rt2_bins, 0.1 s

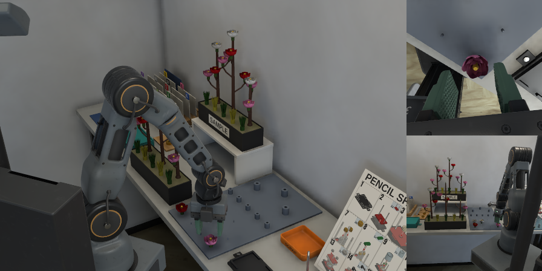R 294 -189 873, 0 0 -100, 23 -97 0, 48. Camera -777 -683 1816, 79 37 -48, 41 -91 -3

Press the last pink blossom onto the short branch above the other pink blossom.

0 127 127 128 128 128 128 124
